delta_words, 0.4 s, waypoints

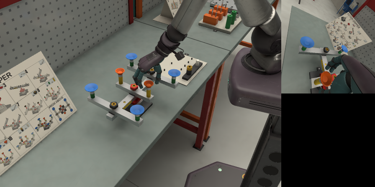R 29 734 918, 0 100 1, -96 0 -29, 53, tips 15 12 124, 23 80 126, 6 81 125, -10 40 62, -22 40 56. Base. Camera 909, 0 65 76, 100 0 0

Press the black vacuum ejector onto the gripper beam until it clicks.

R down 1 tipaway 0 close 3t500502500i500499500m500499501r500501504l501499503 B500500500
